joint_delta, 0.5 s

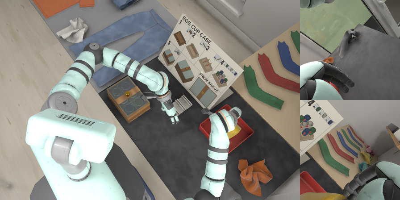R joints 58 21 -25 92 54 -111 74, 609 -97 245, 10 0 -99, 99 3 11, 0, tips 11 34 104, 18 46 105, 4 47 105. L joints 64 55 -66 107 109 -57 -16, 436 82 144, 0 -4 -100, -6 100 -4, 50, tips 13 -8 105, 18 -71 105, 3 -71 105. Torso joints 264. Base. Camera 122 -228 1228, 24 36 -90, 82 -57 0

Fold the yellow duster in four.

R498495504500496496497499t503517493i499488495m500494497 L496497504497500496499501t500500500i500500500 T501
